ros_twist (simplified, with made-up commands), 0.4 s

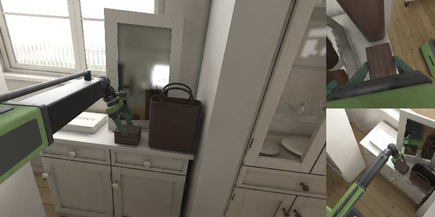R 858 -52 73, 0 -47 -88, -100 0 0, 83. Camera 179 -276 471, 93 7 -36, 10 -99 8

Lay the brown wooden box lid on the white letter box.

twist: {linear: {x: 0.000, y: 0.000, z: 0.044}, angular: {x: 0.00, y: 0.00, z: 0.00}}
gripper: {position: 0.073}
